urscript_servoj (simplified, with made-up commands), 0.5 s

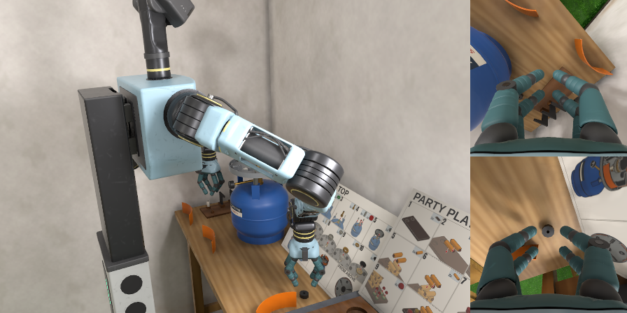R joints 59 50 -109 102 -124 56 -83, 356 -216 763, 1 0 -100, 86 -51 1, 34, tips 19 -25 131, 19 25 131, -19 25 131, -19 -25 131. L joints -24 29 12 121 31 -98 -50, 302 359 847, 0 0 -100, -57 82 0, 12, tips 18 14 131, 19 -14 131, -19 -14 131, -19 14 131. Torso joints 789. Base. Camera -208 -1041 1466, 39 87 -31, 90 -42 -5
right: servoj([1.0330, 0.8691, -1.8973, 1.7819, -2.1697, 0.9719, -1.4403])
right: rq_move(178)
right: set_thumb([0.019, -0.025, 0.131])
right: set_index([0.019, 0.025, 0.131])
right: set_middle([-0.019, 0.025, 0.131])
right: set_ring([-0.019, -0.025, 0.131])
left: servoj([-0.4274, 0.5026, 0.2072, 2.1096, 0.5471, -1.7129, -0.8757])
left: rq_move(228)
left: set_thumb([0.018, 0.014, 0.131])
left: set_index([0.019, -0.014, 0.131])
left: set_middle([-0.019, -0.014, 0.131])
left: set_ring([-0.019, 0.014, 0.131])
set_torso([0.789])
set_base([0.000, 0.000, 0.0000])

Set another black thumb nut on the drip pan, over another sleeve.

right: servoj([0.9614, 0.7613, -1.8822, 1.6200, -2.1640, 0.9115, -1.3906])
right: set_middle([-0.019, 0.025, 0.132])
left: rq_move(229)
set_base([0.000, 0.000, -0.0005])
